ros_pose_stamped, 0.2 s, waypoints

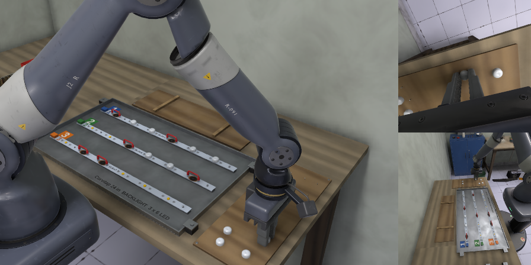R 356 -356 13, 1 0 -100, -100 1 -1, 16. Base. Camera -195 -599 640, 67 50 -55, 60 -80 1
pose: {position: {x: 0.3557, y: -0.3556, z: 0.0134}, orientation: {x: -0.704, y: 0.710, z: -0.006, w: 0.003}}
gripper: {position: 0.0157}
base: {forward: 0.0000, left: 0.0000, turn_left: 0.000}

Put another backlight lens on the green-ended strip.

pose: {position: {x: 0.3562, y: -0.3484, z: 0.0318}, orientation: {x: -0.703, y: 0.711, z: -0.002, w: 0.005}}
gripper: {position: 0.0000}
base: {forward: 0.0001, left: -0.0002, turn_left: 0.000}
